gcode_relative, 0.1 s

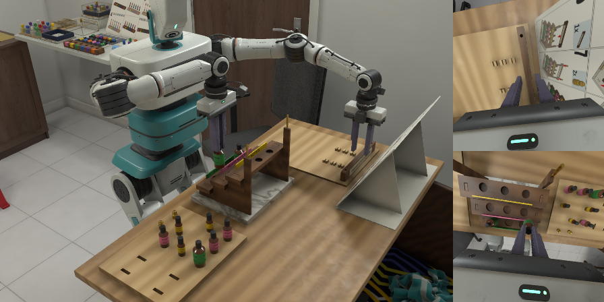R 376 -97 207, 0 -1 -100, 8 -100 1, 15. L 619 367 72, 0 1 -100, 100 7 0, 36. Base. Camera 1242 -1005 922, -58 64 -51, 75 66 -3

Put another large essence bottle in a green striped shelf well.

T1 G91 G1 X-7.9 Y18.0 Z-0.7 A0.0 B0.0 C0.0 S0.0
